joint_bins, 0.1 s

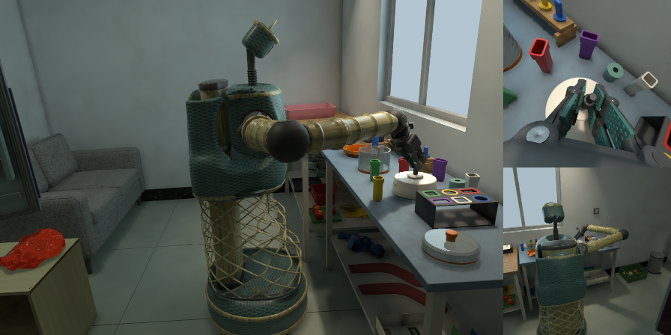R joints 133 78 49 126 88 47 16, 678 -331 129, 54 36 -76, 55 -84 -1, 16. Torso joints 506. Base. Camera 167 -1615 547, -9 95 -31, 100 7 -6

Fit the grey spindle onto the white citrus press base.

128 128 128 128 128 128 128 105 128 128 128 128
